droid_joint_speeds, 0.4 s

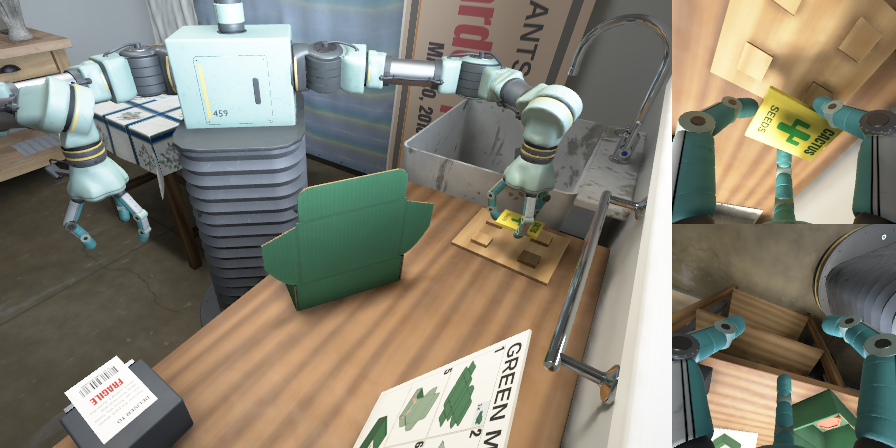R joints 90 46 -81 120 -127 121 83, 423 -201 918, 0 0 -100, -64 77 0, 85, tips 0 -51 146, 44 25 147, -44 25 147. L joints 77 82 -73 84 -130 114 69, 402 601 877, 1 0 -100, -27 96 0, 63, tips 0 41 147, 32 -19 146, -35 -20 147. Torso joints 284. Base. Camera 1028 166 1362, -80 6 -60, 8 100 0

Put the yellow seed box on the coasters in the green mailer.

[0.00, 0.00, 0.00, 0.00, 0.00, 0.00, 0.00, 0.40, 0.000, 0.000, 0.000, 0.000, 0.000, 0.000, 0.000, 0.000, 0.000, -0.11, 0.09, 0.10, 1.05, 0.08, -0.01, 0.98, 0.66, 0.000, 0.000, 0.000, 0.002, 0.002, -0.001, 0.000, 0.000, 0.000, 0.000, 0.000, 0.000, 0.000]
